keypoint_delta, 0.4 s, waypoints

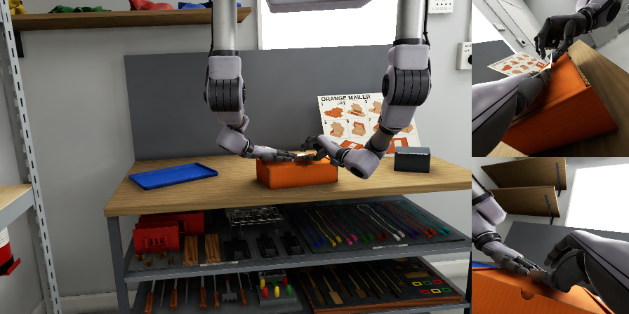R 226 308 1293, -67 45 59, -8 -84 54, 15, tips 14 32 124, 22 60 125, 5 63 125, -12 42 58, -28 39 53. L 123 389 1318, 31 94 15, -85 34 -39, 31, tips 56 -104 74, 30 -144 96, 5 -155 100, -20 -146 96, -44 -122 85. Base. Camera 1214, -1 23 97, 100 4 0

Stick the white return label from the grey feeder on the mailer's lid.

R500500499501514491498486509t502489499i501507500m500505500r500499508l500498506 L502504500506497501480510490i499507505m500510510r501505505l500501501 B500500500
